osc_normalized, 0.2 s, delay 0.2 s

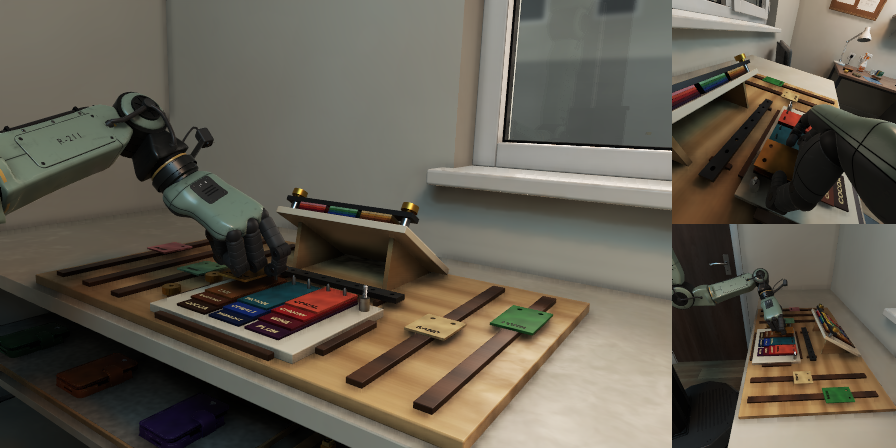R 523 -184 51, 34 -13 -93, -32 -95 1, 29, tips 22 23 130, 22 89 131, 8 54 78, -14 51 69. Camera -167 -533 277, 93 31 -20, 32 -95 3

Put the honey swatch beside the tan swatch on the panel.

[-0.001, -0.001, -0.028, 0.000, 0.000, 0.000, 0.76, 0.000, 0.000, 0.000, 0.000, 0.000, 0.000, 0.000, 0.000, 0.000, 0.000, 0.000, 0.000]
